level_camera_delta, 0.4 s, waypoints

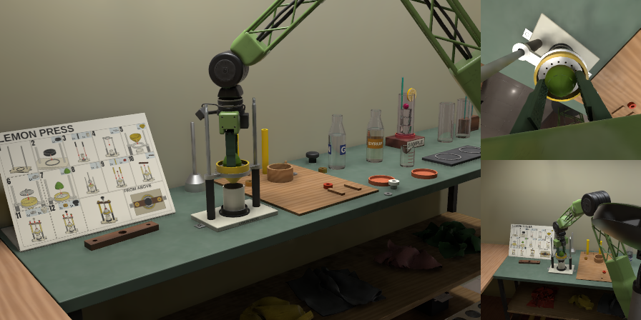R -32 388 1443, 0 100 0, 9 0 100, 48. Base. Camera 536, -1 25 97, 100 3 0

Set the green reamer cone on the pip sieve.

R500506500500500500510 B500500500
